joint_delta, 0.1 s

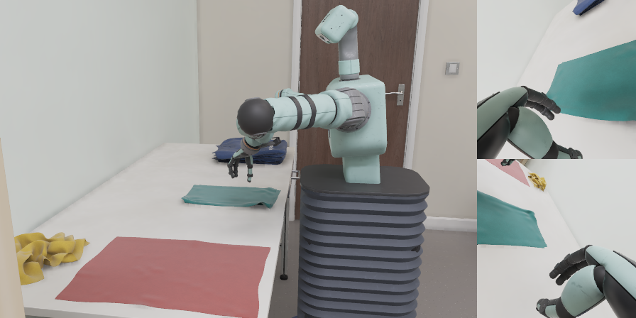R joints -18 69 25 132 101 -68 11, 354 -353 968, 10 6 -99, 83 55 12, 31, tips 12 18 104, 18 61 105, 3 61 105. L joints 81 65 -87 139 59 -66 87, 374 94 930, 0 0 -100, -78 62 0, 56, tips 13 -5 104, 18 -73 105, 3 -73 105. Torso joints 255. Base. Camera 168 1491 1359, 15 -96 -25, -99 -15 0

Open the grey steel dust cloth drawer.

R377398624528491493453499t500500500i500500500m500501500 L505505505500510461555501t500500500i501500500m500501500 T499 B500500500
